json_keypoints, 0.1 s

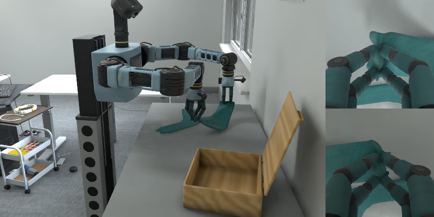R 398 -6 111, 1 0 -100, -83 -56 -1, 0, tips 19 -7 133, 19 8 133, -19 7 133, -19 -7 133. L 543 255 111, 2 0 -100, 1 -100 0, 0, tips 18 6 131, 19 -8 132, -19 -8 133, -19 7 133. Base. Camera 530 -1436 639, -19 93 -32, 98 19 -1
{"right": {"points": [397.4, -6.4, 231.3, 406.5, -0.4, 111.3, 389.9, -11.7, 111.2], "thumb": [18.8, -6.8, 132.6], "index": [18.6, 8.4, 132.8], "middle": [-18.6, 7.3, 133.1], "ring": [-18.6, -7.4, 132.6]}, "left": {"points": [541.3, 254.9, 231.4, 543.3, 245.1, 111.4, 543.2, 265.1, 111.4], "thumb": [18.4, 6.4, 131.3], "index": [18.6, -8.2, 131.7], "middle": [-18.6, -8.3, 132.8], "ring": [-18.6, 7.1, 132.8]}, "base": [0.0, 0.0, 0.000]}

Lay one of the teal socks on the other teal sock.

{"right": {"points": [358.7, 9.6, 238.1, 366.2, 15.9, 118.1, 350.5, 3.4, 118.2], "thumb": [18.7, 26.0, 110.7], "index": [18.6, -35.1, 97.1], "middle": [-18.6, -36.1, 96.4], "ring": [-18.6, 35.0, 96.9]}, "left": {"points": [482.1, 282.2, 239.3, 483.0, 271.7, 119.4, 481.3, 291.6, 119.3], "thumb": [18.4, -22.7, 111.5], "index": [18.6, 32.9, 98.0], "middle": [-18.6, 34.6, 96.7], "ring": [-18.6, -34.9, 96.7]}, "base": [0.0, -0.1, 0.000]}
